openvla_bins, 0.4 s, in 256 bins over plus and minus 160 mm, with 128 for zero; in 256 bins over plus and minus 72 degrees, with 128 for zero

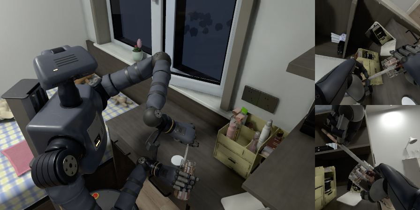R 145 303 875, 94 32 14, 18 -10 -98, 37, tips 14 21 125, 20 85 128, 4 63 125, -13 75 121, -28 82 109. L 132 163 878, 31 46 83, -89 -15 42, 0, tips 18 -36 106, 19 -54 108, 7 -45 65, -10 -42 58, -21 -41 53. Base. Camera 880, 0 -82 -57

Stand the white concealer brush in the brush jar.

128 128 128 128 128 128 59 128 128 128 128 128 128 128 128 128 128 125 128 128 128 128 123 149 127 128 128 128 2 128 128 128 128 128 128 128 128 128 128 128 128 128 128 128 128 128 128
